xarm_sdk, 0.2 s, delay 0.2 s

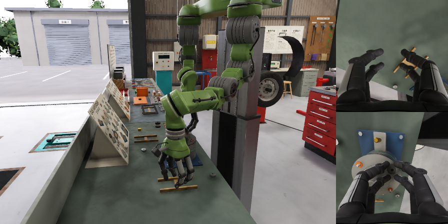R 256 47 133, 0 0 -100, -96 27 0, 7, tips 18 -12 147, 18 11 147, -18 11 146, -18 -11 147. L 514 355 100, -1 0 -100, 18 -98 0, 37, tips 19 27 146, 18 -26 147, -18 -26 147, -18 27 146. Base. Camera 863 918 519, -48 -83 -28, -87 50 -1
right.set_servo_cartesian([256.4, 47.1, 133.3, 179.9, -0.3, -105.4])
right.set_gripper_position(48)
right.move_thumb(18.1, -11.8, 146.8)
right.move_index(18.4, 11.3, 146.6)
right.move_middle(-18.4, 11.3, 146.4)
right.move_ring(-18.4, -10.7, 146.6)
left.set_servo_cartesian([514.0, 354.5, 99.7, 179.9, 0.4, 10.2])
left.set_gripper_position(251)
left.move_thumb(18.6, 27.0, 146.4)
left.move_index(18.4, -26.3, 146.7)
left.move_middle(-18.4, -26.5, 146.5)
left.move_ring(-18.4, 26.7, 146.3)
base.move(0.0, 0.0, 0.0)

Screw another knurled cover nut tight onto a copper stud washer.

right.set_servo_cartesian([256.9, 47.2, 133.5, 180.0, 0.1, -52.6])
right.set_gripper_position(50)
right.move_thumb(18.0, -11.9, 146.8)
right.move_index(18.4, 11.2, 146.7)
right.move_middle(-18.4, 11.2, 146.4)
right.move_ring(-18.4, -11.4, 146.8)
left.set_servo_cartesian([514.1, 354.4, 99.7, 179.9, 0.3, 10.2])
left.set_gripper_position(253)
left.move_thumb(18.7, 26.8, 146.4)
left.move_index(18.4, -26.9, 146.5)
left.move_middle(-18.4, -26.6, 146.5)
left.move_ring(-18.4, 26.8, 146.2)
